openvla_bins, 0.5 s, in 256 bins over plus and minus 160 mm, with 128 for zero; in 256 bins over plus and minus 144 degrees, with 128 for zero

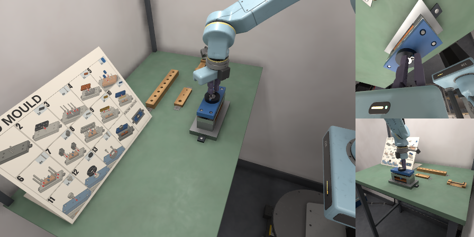R 125 -102 713, 6 70 71, 85 -41 33, 14. Camera 570, -6 -70 -71

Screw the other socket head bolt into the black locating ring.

128 129 128 128 126 126 23
